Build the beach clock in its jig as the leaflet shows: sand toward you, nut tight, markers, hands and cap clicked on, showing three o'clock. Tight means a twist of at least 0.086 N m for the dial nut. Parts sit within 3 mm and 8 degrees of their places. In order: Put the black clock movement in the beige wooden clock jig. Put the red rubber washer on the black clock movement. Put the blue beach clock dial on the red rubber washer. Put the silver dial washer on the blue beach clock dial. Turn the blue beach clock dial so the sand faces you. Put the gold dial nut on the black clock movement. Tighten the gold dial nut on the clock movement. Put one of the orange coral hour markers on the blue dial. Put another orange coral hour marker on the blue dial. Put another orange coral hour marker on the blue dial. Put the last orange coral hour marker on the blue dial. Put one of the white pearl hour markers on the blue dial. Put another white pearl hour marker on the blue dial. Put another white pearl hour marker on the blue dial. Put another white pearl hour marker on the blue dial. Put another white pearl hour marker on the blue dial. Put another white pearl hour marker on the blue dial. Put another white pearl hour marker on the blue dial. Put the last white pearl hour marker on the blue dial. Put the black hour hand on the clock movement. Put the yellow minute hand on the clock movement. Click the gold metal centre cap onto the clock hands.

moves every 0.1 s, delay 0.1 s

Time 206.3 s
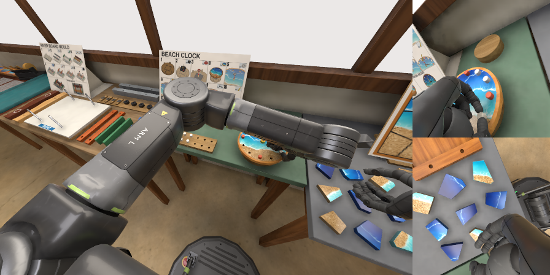C549 R596586289494561579504579439020t515530625i521565625m504565625r487565621l473567609e632551203 L558603322499600504509504401001t517466606i518443608m507456568r490459560l479460554e485545319

Lt502484491i503515491m500500498r500499498l500500499
L499500500t503481489i504517489m500500497l500499498
L499501500m500500497r500499497
L499504500t502481488m500499498l500499498e500509500
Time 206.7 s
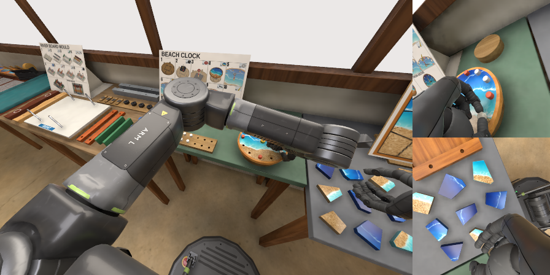C549 R596586289494561579504579439020t515530625i521565625m504565625r487565621l473567609e632551204 L558603322499600504509504401001t518466606i518443608m506456565r490458558l478459553e485545319

L499505500m500499498r499499498e500514500
L499507500e500515500
L499507500
L499508500
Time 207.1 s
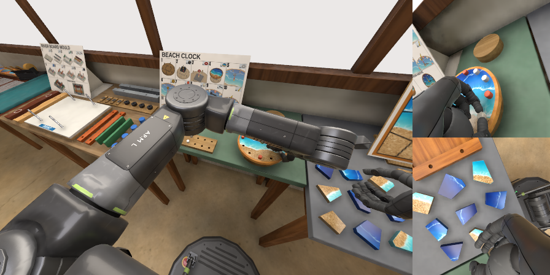C549 R596586289494561579504579439020t515530625i521565625m504565625r487565621l473567609e632551204 L558605322500600505509505401002t518465606i518443608m506455563r490457557l478458552e485550319

hold
hold
L499506500
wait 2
L499503499
L499501499t502485493i503513493l500500499
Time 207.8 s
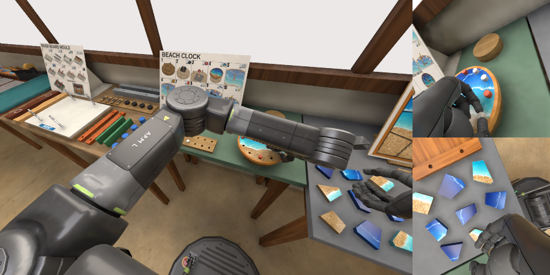C549 R596586289494561579504579439020t515530625i521565625m504565625r487565621l473567609e632551204 L558605322500600505509505401002t518466606i518443608m506455563r490457557l478458552e485550319

L499500500t501495498i501505498l500500499
Lt500501500i500499500l500500501
Lt500502500l500500501
Lt500503500i500498500
Lt500503501i500497500
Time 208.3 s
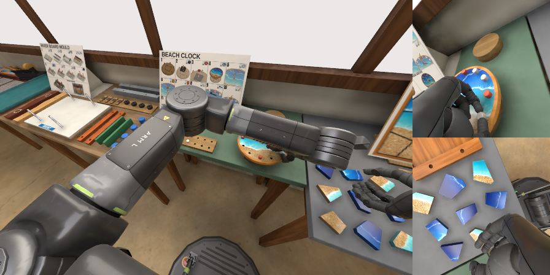C549 R596586289494561579504579439020t515530625i521565625m504565625r487565621l473567609e632551204 L558605322499600504509504401004t518467606i518442608m506455563r490457556l478458552e485550319

Lt500502500
hold
L499496499t500501500
L498485499i499498500m500501502r500501502l501500501
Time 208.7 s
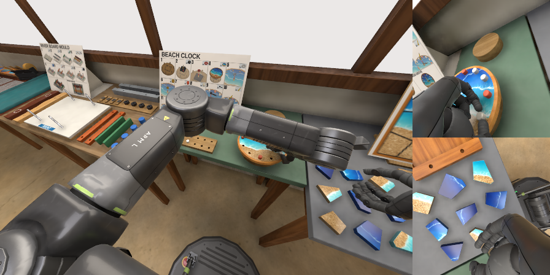C549 R596586289494561579504579439020t515530625i521565625m504565625r487565621l473567609e632551203 L558605322499600504509504401007t518469606i518439608m506455563r490457557l477458552e485550319

L496471500t500499500m500501506r500502504l501501503
L486463505m500502507r500501503l501502505e488473505
L474465510m500501507r501503504e475459508
L460477515500499500500m500500505r501502504l500500503e464462511
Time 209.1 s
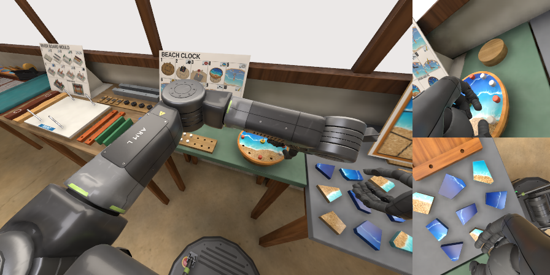C549 R596586289494561579504579439020t515530625i521565625m504565625r487565621l473567609e632551203 L554594323499600505509505401006t518469606i518437608m506457569r490459560l478460555e480540321

L451490518500498500500m500500502l500500502e456478513
L447500520m500499502r500500502e451493514
L448501521499498500500r499499503l501501502
L448504521
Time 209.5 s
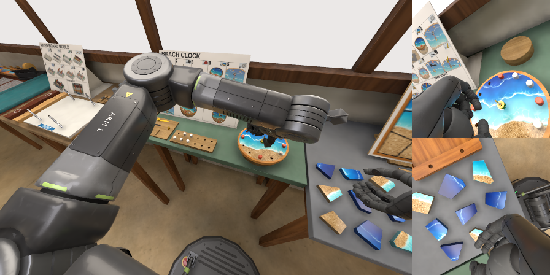C549 R596586289494561579504579439020t515530625i521565625m504565625r487565621l473567609e632551203 L536591330500600505511505401007t518469606i518437608m506457573r491461564l478460558e461534326

L447506520500498500500
L448509519e449504502
L448509520500498500500e447504499
L449509520e449504495
